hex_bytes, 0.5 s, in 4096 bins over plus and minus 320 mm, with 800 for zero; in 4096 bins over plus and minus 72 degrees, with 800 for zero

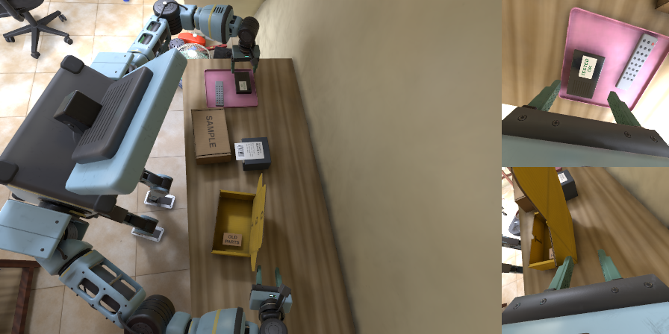R 162 862 -7, 8 68 73, 99 -1 -10, 46. L 81 920 839, 0 100 0, -99 0 -14, 88. Base. Camera 1022, 11 92 37, 99 -12 0

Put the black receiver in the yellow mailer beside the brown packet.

80080080080080080093F8047F395480080482733D800800800
